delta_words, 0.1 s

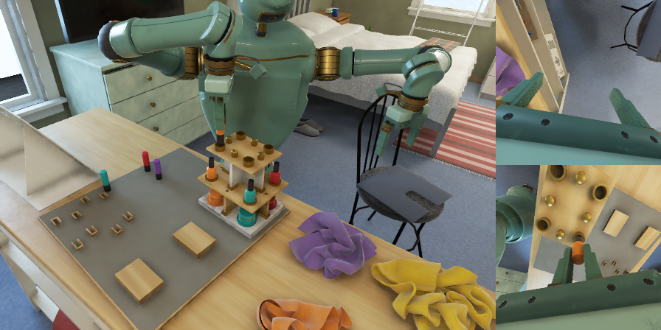R -47 361 673, 0 100 0, -7 0 -100, 17. L 430 460 761, 0 100 0, 88 0 48, 110. Camera 634, 3 58 81, 100 -5 0

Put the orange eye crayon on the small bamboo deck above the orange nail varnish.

R left 1 down 4 close 17 L right 0 tipaway 0
